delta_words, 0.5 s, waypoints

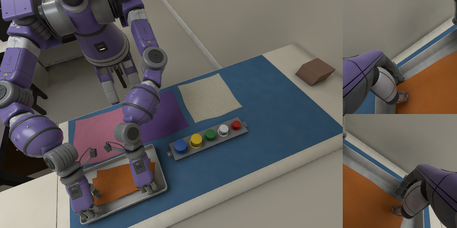R -323 642 42, 4 100 -9, 34 -10 -94, 24, tips 15 27 124, 21 66 125, 4 66 125, -13 67 122. L -153 642 105, 4 99 -9, -35 10 93, 24, tips 15 -27 124, 21 -66 126, 4 -66 125, -13 -67 122. Base. Camera 674, -7 84 53, 100 9 0

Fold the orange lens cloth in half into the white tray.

R left 4 up 44 away 10 tipaway 0 open 1t500500500i500500500m500499500r500499500 L left 4 up 44 away 10 tipaway 0 close 1t500500500i500500500m500501500r500501500 B500500500
